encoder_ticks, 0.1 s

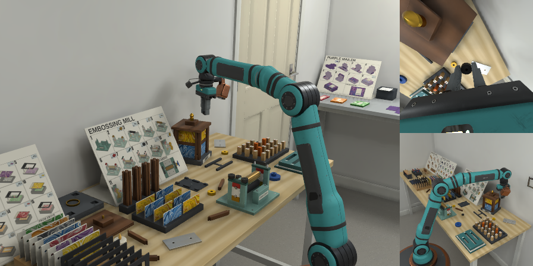R joints 28 17 73 0 90 97, 740 -361 198, 0 0 -100, 82 -58 0, 24. Base. Camera -57 1508 756, 38 -87 -31, -91 -41 2
2367,2240,2874,2049,3073,3155,24,0,0,2048

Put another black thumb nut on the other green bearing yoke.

2350,2155,2978,2050,3054,2937,0,0,0,2048
